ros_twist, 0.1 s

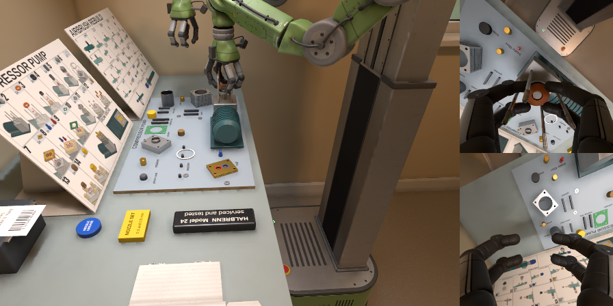R 489 -259 1010, 0 0 -100, 34 94 0, 45, tips 18 -31 131, 18 30 131, -18 30 131, -18 -30 131. L 361 -33 934, 0 0 -100, -61 79 0, 19, tips 18 19 130, 18 -16 129, -18 -16 129, -18 18 130. Base. Camera 390 846 1278, -4 -83 -55, -100 5 0

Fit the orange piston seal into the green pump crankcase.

right_twist: {linear: {x: 0.000, y: 0.000, z: 0.000}, angular: {x: 0.00, y: 0.00, z: 0.00}}
right_gripper: {position: 0.045}
right_thumb: {thumb_x: 0.000, thumb_y: 0.000, thumb_z: 0.000}
right_index: {index_x: 0.000, index_y: 0.000, index_z: 0.000}
right_middle: {middle_x: 0.000, middle_y: 0.000, middle_z: 0.000}
right_ring: {ring_x: 0.000, ring_y: 0.000, ring_z: 0.000}
left_twist: {linear: {x: 0.001, y: -0.001, z: 0.033}, angular: {x: 0.00, y: 0.00, z: 0.00}}
left_gripper: {position: 0.022}
left_thumb: {thumb_x: 0.000, thumb_y: 0.010, thumb_z: 0.001}
left_index: {index_x: 0.000, index_y: -0.012, index_z: 0.002}
left_middle: {middle_x: 0.000, middle_y: -0.012, middle_z: 0.002}
left_ring: {ring_x: 0.000, ring_y: 0.012, ring_z: 0.002}
cmd_vel: {linear: {x: 0.000, y: 0.000}, angular: {z: 0.00}}
